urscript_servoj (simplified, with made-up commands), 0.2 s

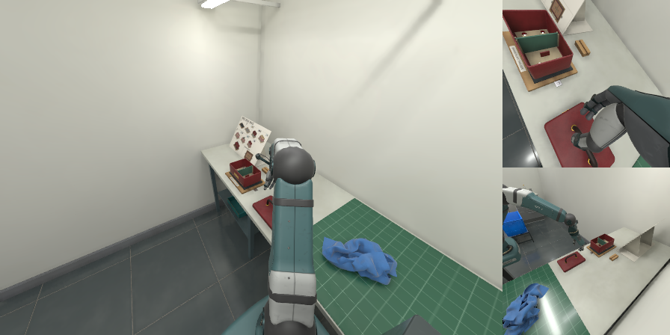R joints 37 32 86 50 34, 534 -316 140, -7 47 -88, 35 -82 -46, 37, tips 15 21 124, 24 73 125, 6 73 125. Torso joints 563. Base. Head -33 35. Camera 14 125 733, 69 -45 -57, -54 -84 0
servoj([0.6423, 0.5672, 1.5084, 0.8677, 0.5879])
rq_move(156)
set_thumb([0.015, 0.021, 0.124])
set_index([0.024, 0.073, 0.125])
set_middle([0.006, 0.073, 0.125])
set_torso([0.563])
set_base([0.000, 0.000, 0.0000])
set_head([-0.5745, 0.6048])

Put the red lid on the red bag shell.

servoj([0.6726, 0.5418, 1.5453, 0.9273, 0.7076])
rq_move(155)
set_base([0.000, 0.000, -0.0001])
